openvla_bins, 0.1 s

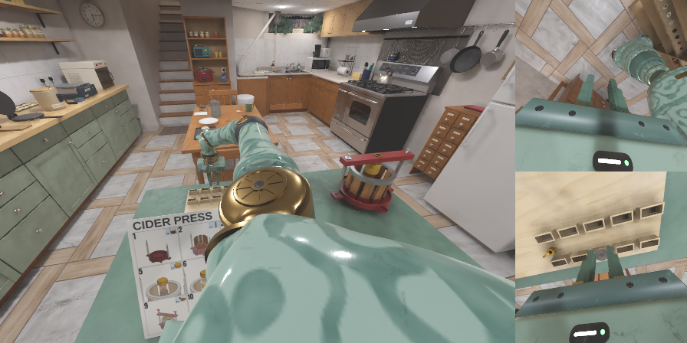R -197 50 839, -1 83 56, -98 9 -16, 21. L -347 392 -126, 0 82 57, 71 -40 58, 26. Base. Head -86 35. Camera 601, 0 -82 -57

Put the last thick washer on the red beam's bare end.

128 128 128 128 128 128 0 128 128 128 128 128 128 61 127 128 128 128 128
